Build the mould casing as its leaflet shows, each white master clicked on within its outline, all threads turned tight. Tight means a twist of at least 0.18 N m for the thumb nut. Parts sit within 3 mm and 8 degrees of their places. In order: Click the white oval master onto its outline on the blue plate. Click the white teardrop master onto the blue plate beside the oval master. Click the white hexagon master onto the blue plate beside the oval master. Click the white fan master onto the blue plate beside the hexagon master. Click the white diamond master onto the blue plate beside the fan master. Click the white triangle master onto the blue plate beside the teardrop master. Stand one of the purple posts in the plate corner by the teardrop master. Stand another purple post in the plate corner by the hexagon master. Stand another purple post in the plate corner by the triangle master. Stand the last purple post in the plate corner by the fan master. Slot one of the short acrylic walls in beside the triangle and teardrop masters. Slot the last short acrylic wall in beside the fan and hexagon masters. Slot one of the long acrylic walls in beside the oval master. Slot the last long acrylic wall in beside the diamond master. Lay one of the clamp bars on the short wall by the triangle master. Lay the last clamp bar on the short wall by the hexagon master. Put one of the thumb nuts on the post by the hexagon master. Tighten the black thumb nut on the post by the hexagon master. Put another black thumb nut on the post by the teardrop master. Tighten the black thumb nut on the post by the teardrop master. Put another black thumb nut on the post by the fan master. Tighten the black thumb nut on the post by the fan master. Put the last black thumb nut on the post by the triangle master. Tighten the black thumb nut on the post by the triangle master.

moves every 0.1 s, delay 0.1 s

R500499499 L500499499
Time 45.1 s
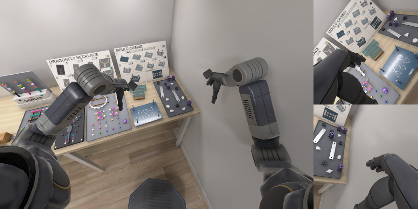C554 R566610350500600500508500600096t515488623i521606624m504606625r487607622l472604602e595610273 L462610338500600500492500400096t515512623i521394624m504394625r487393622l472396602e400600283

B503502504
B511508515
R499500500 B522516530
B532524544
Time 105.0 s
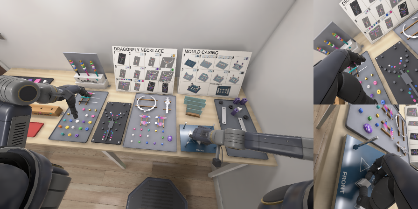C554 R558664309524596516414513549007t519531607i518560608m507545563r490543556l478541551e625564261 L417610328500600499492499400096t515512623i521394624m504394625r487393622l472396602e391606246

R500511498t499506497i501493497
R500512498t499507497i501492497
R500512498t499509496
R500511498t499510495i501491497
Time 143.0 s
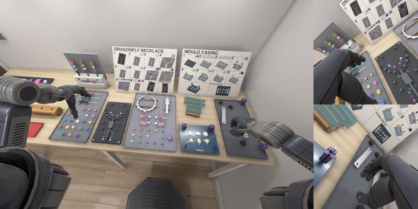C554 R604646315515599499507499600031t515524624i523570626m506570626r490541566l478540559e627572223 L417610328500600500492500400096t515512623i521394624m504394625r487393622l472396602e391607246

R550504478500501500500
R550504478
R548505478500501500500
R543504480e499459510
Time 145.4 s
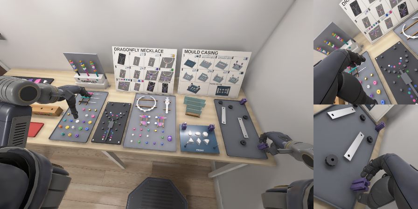C554 R638656300515599498511500599031t515524624i523570626m506570626r490541566l478540559e626555216 L417610328500600499492499400096t515512623i521394624m504394625r487393622l472396602e390607246

R499500499t500505500i500494500m500494500
hold
Rt500505500i500494500m500494500
Rt500505500i500494500m500494500
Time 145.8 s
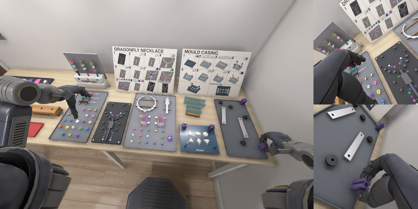C554 R638656301515599498511500599022t515528624i523565626m506565626r490541566l478540559e627555216 L417610328500600499492499400096t515512623i521394624m504394625r487393622l472396602e391607246

Ri500494500m500494500
Rt500502499i500498499m500498499
Rt501509497i499496498m500497497r500500498l501500499
Rt502515495i499495497m500495496r500500497l501500497
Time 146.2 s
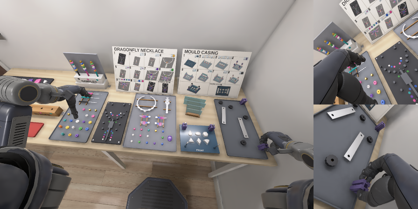C554 R638656301515599498511500599019t515528625i524562626m506562626r490541566l478540559e627555216 L417610328500600499492499400096t515512623i521394624m504394625r487393622l472396602e391607246

Rt502516496i499494498m499494497
Rt501514496i499493498m499493498r500500497
Ri499492498r500500497l500500498
Rl501500498
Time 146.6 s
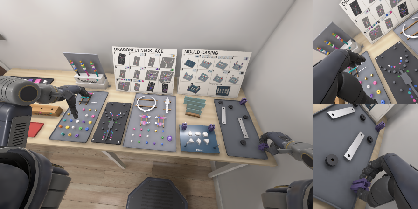C554 R638656300515599498511500599017t515530624i524563625m506562625r491541563l479540557e626555216 L417610328500600499492499400096t515512623i521394624m504394625r487393622l472396602e391607246

Rr499500497l501501498
Rl500501498
Rr500500497l500500498
R501499499r500501497l500500498
hold
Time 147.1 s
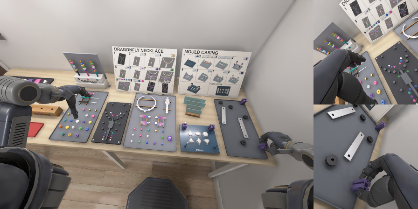C554 R638656300515599498511500599017t515530624i524562625m506562626r490540559l479540553e627555216 L417610328500600499492499400096t515512623i521394624m504394625r487393622l472396602e391607246

hold
Rr500501499l500501499
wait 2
Rr499501499l500501499e498511491
Re496524482
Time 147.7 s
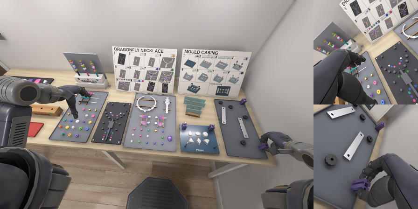C554 R638656300515599498511500599017t515530624i524562625m506562626r490542557l478541552e627554217 L417610328500600499492499400096t515512623i521394624m504394625r487393622l472396602e391607246

Re493529479
Re491533480
R500499499e489535481
Re491525487
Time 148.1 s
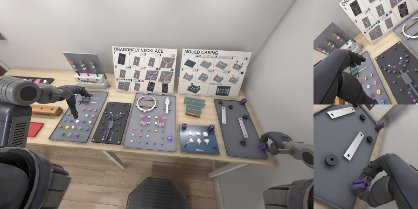C554 R638656300515599498511500599017t515530624i524562625m506562626r489543556l478542551e624566208 L417610328500600499492499400096t515512623i521394624m504394625r487393622l472396602e390607246

hold
hold
hold
hold
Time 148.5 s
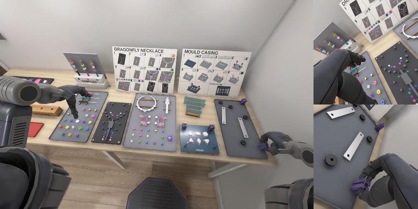C554 R638656301515599498511500599017t515530624i524562625m506562626r489543556l478542551e622573205 L417610328500600499492499400096t515512623i521394624m504394625r487393622l472396602e391607246

R490491503
R478484508e503492503
R463483513500499500500e507487511
R451485517e506499513
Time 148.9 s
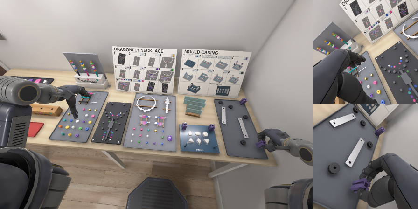C554 R632652303515599498511500599017t515530624i524562625m506562626r489543556l478542551e622571206 L417610328500600500492500400096t515512623i521394624m504394625r487393622l472396602e390606246

R446487518500499500500e503515513
R445488516501499500500e501523516
R443489513500498500500e501526519
R442489510500498500500e500528524
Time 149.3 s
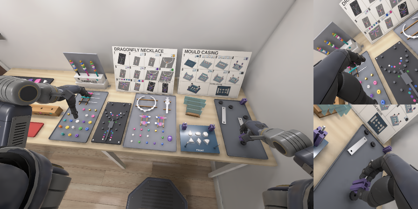C554 R608646310515599499509500600017t515530624i524562625m506562626r489543556l478542551e624575211 L417610328500600499492499400096t515512623i521394624m504394625r487393622l472396602e391607246

R441489505e500525527
R441488501500499500500
R441489497500498500500
R441490493500498500500
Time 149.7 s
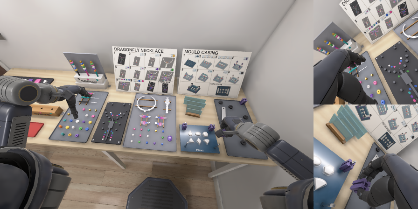C554 R582642312515599500507499600017t515530624i524562625m506562626r489543556l478542551e623587223 L417610328500600499492499400096t515512623i521394624m504394625r487393622l472396602e391607246

R443490489499498500500e491525546
R445490486e486524550
R446491484500499500500e478527552
R446492482500498500500
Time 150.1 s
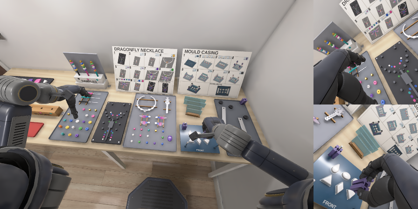C554 R557637308515599500505499600017t515530624i524562625m506562626r489543556l478542551e619598242 L417610328500600499492499400096t515512623i521394624m504394625r487393622l472396602e391607246

R452494483
R462497486
R479500491
R494500496
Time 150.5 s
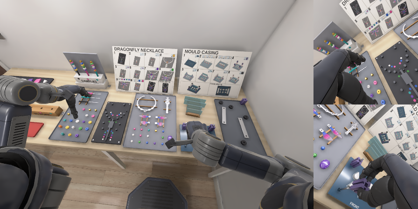C554 R538635301515599500503499600017t515530624i524562625m506562626r489543556l478542551e604610262 L417610328500600499492499400096t515512623i521394624m504394625r487393622l472396602e391606246

hold
hold
R501500499
hold
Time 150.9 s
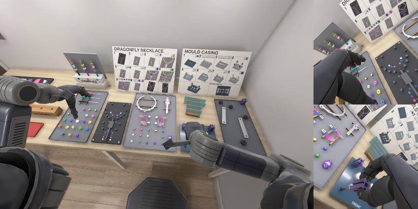C554 R538635301515599500503500600017t515530624i524562625m506562626r489543556l478542551e602611263 L417610328500600500492500400096t515512623i521394624m504394625r487393622l472396602e391606246

R500503499
R501508499
R502515499500500501500
R502522499
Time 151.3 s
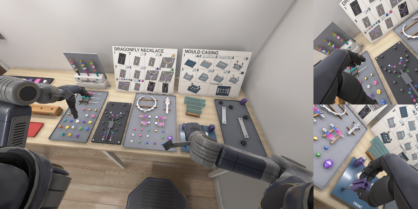C554 R538638301515599500503500600017t515530624i524562625m506562626r489543556l478542551e603611262 L417610328500600499492499400096t515512623i521394624m504394625r487393622l472396602e391606246

R501528499
R500531499
R500527499
R501518499
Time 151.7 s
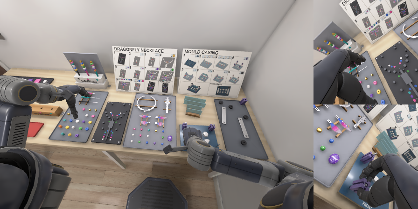C554 R538650301515599500503500600017t515530624i524562625m506562626r489543556l478542551e606610258 L417610328500600499492499400096t515512623i521394624m504394625r487393622l472396602e391606246

R501510498
hold
hold
Rt500510498i499494498m500495498
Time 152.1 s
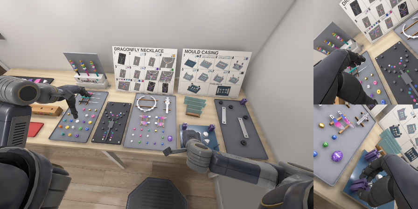C554 R538654301514599500503500600017t515530624i524562625m506562626r489543556l478542551e607610257 L417610328500600499492499400096t515512623i521394624m504394625r487393622l472396602e391606246

Rt500503499i500498499m500498499
Rt500499500i500501500m500501500
Rt500498500i500502500m500502500
Rt500497500i500503500m500503500
Rt500496500i500504500m500504500
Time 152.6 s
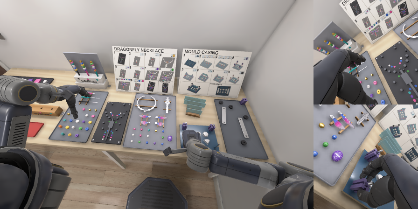C554 R538654301514599500503500600021t515529624i524564626m506564626r489543556l478542551e607610257 L417610328500600499492499400096t515512623i521394624m504394625r487393622l472396602e391606246

Rt500497500
Ri500503500m500503500r500498503l500499501
Rr500498506l501497503
Rr501498506l501498506
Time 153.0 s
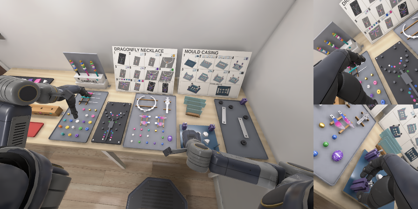C554 R538654301514599500503500600028t514525624i524568626m506568626r490542556l478542551e607610257 L417610328500600499492499400096t515512623i521394624m504394625r487393622l472396602e391606246

R501498500r500500503l501499504
R501488500r500500502l500500502e501497504
R503478501t501499500i500501500m500501500r500500502l500500502
R510477506r500499503
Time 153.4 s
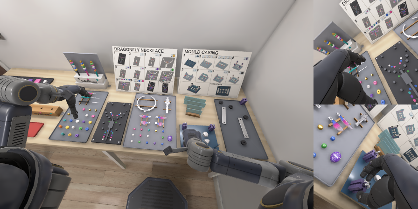C554 R538651301514599500503500600029t514525624i524569625m506569626r490540562l478540556e607609258 L417610328500600499492499400096t515512623i521394624m504394625r487393622l472396602e391607246

R521480513500499499500r500500502
R534486523500499498500r500500502l500500502
R544492530
R547495532500500498500
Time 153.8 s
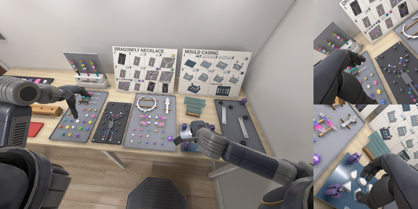C554 R550643309516599500502500600031t515524624i524570625m506570626r490540565l478540559e613604255 L417610328500600499492499400096t515512623i521394624m504394625r487393622l472396602e391607246

R547496531500499498500
R547496531500499498500e516476487
R547496531501500498500e513477491
R546498532501500498500l501499500
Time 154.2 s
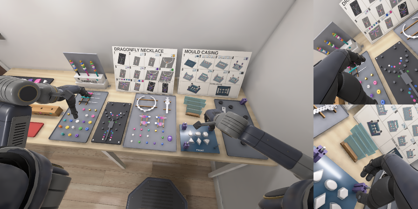C554 R570641324519598499501501600031t515524624i524570625m506570626r490540566l478540559e621592248 L417610328500600500492500400096t515512623i521394624m504394625r487393622l472396602e391607246

R546501532501499498500
R546503531501499498500
R547504531501499498500e504487505
R546504531500499498500e503487510
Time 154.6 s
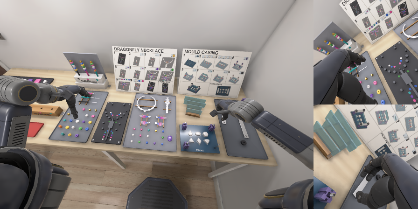C554 R591642338522598500500500600031t515524624i524570625m506570626r490540566l479539559e624586247 L417610328500600500492500400096t515512623i521394624m504394625r487393622l472396602e391607246

R546504531500500498500e501490513
R546505531501500498500e499492516
R546505532501499498500e497494519
R546505532501499497500e495496523
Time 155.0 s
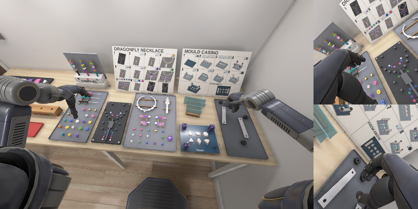C554 R611644353525597500499501600031t515524624i524570625m506570626r490540566l479539559e625580252 L417610328500600500492500400096t515512623i521394624m504394625r487393622l472396602e390607246

R547506532e492499527
R547506532501499498500e489501529
R545505531501499497500
R540505527
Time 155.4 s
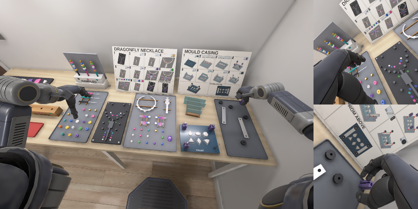C554 R632647368528596500498500600031t515524624i524570625m506570626r490540566l479539559e621579264 L417610328500600499492500400096t515512623i521394624m504394625r487393622l472396602e390607246

R532505522500500498500
R517503511
R504501502
hold
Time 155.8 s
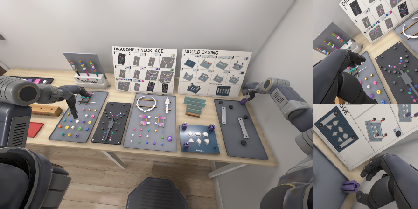C554 R644648376529596500498500600031t515524624i524570625m506570626r490540566l479539559e614581275 L417610328500600499492499400096t515512623i521394624m504394625r487393622l472396602e390607245

hold
hold
hold
R498501499
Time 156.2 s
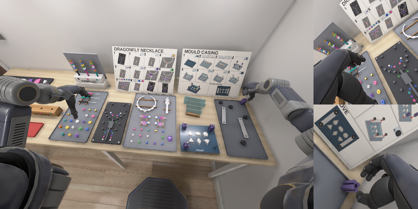C554 R644648376530595501498500600031t515524624i524570625m506570626r490540566l479539559e614581276 L417610328500600500492500400096t515512623i521394624m504394625r487393622l472396602e391607245

hold
hold
hold
R499508498
R499516497
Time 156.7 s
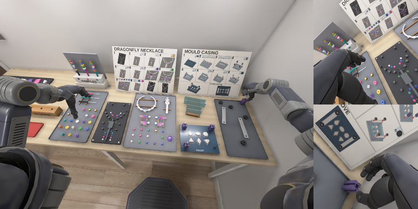C554 R644649376530595500498500600031t515524624i524570625m506570626r490540566l479539559e614582275 L417610328500600499492499400096t515512623i521394624m504394625r487393622l472396602e391607245

R499517497
R500513498
R500506499
R500501498
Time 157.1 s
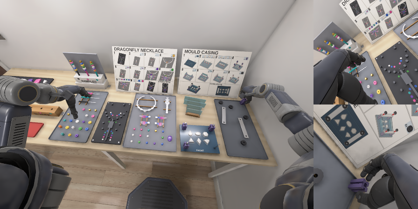C554 R643655375530596500498500600031t515524624i524570625m506570626r490540566l479539559e612585276 L417610328500600499492499400096t515512623i521394624m504394625r487393622l472396602e391607245

hold
Rt500503500i500495500m500495500
R499499499t500504500m500494500
Rt500504500i500495500m500494500
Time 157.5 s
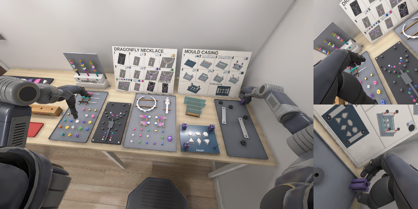C554 R644656375530595500498500600030t515525624i524569625m506569626r490540566l479539559e612586276 L417610328500600499492500400096t515512623i521394624m504394625r487393622l472396602e391607245

Rt500504500i500494500m500494499
Rt500503500i500495500m500494499
Rt500499500i500494500m500499500
Rt500505499i499498499m500498499
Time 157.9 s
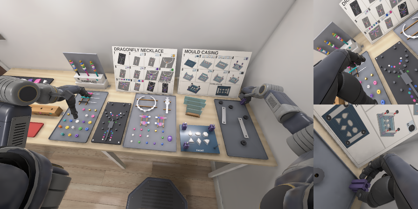C554 R643656375530595500498500600020t515528624i524563626m506562626r490540566l479539559e612586276 L417610328500600499492499400096t515512623i521394624m504394625r487393622l472396602e391607245

Rt501511497i499497498m500497498r500501498l500501498
Rt501517495i499496497m500494497r500500497l501500497
Rt501515496i499494498l501500497
Ri499493498m500493497r500500497l501500497
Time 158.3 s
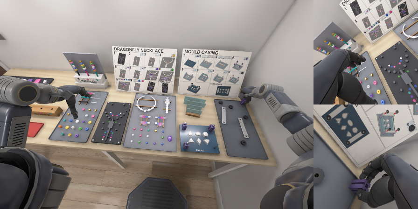C554 R643656375530595500498500600018t515529624i524562625m506562625r490540564l479539558e612586276 L417610328500600499492499400096t515512623i521394624m504394625r487393622l472396602e391607245

Ri499492498r500500497
Rl500500498
Rr500500497l500500498
hold
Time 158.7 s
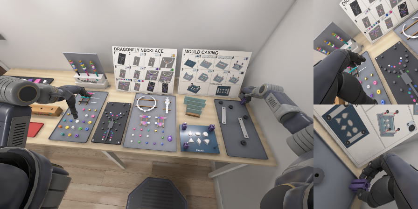C554 R643656375530595500498500600017t515529624i524562625m507561625r490540561l479539555e612586276 L417610328500600499492499400096t515512623i521394624m504394625r487393622l472396602e391607245

R500498499
Rr500501498l500501498
R500498499
hold
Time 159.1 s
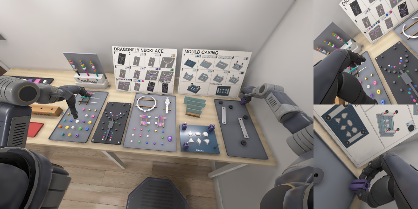C554 R644656375530595500498500600018t515529624i524562625m507561625r490540558l479540552e612586276 L417610328500600499492499400096t515512623i521394624m504394625r487393622l472396602e391607245

Rr499501499l500501499
hold
R496495495
R490488488t502514496i499493498m499493498r500502499l500501500e514491483
R481485478e521487472
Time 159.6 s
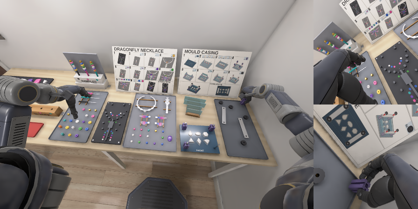C554 R642654374530595500498500600017t515529624i524562625m507561625r490541557l478541551e613585275 L417610328500600499492499400096t515512623i521394624m504394625r487393622l472396602e391607245

R472486468e522488464
R465487460e520490460
R461487456e516493460
R460488455e511498462
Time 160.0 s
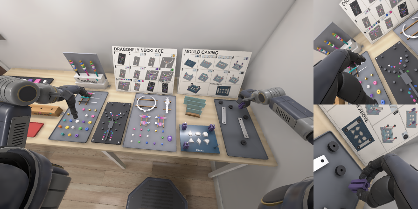C554 R630648360530595501498500600017t516529624i524562625m506561625r490543556l478542551e623580260 L417610328500600499492500400096t515512623i521394624m504394625r487393622l472396602e390606246

R460488456e507500465
R461489457e504501469
R461488457
R461488457
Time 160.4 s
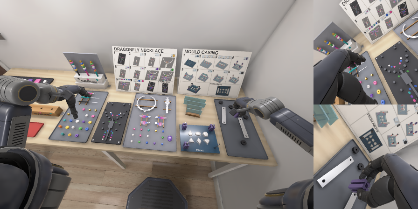C554 R615644343530595501498499600017t516529624i524562625m506561625r490543556l478542551e626580243 L417610328500600499492499400096t515512623i521394624m504394625r487393622l472396602e390606246

R461489457499501500500
R461489456e498503480
R460488455498500500500
R461489455
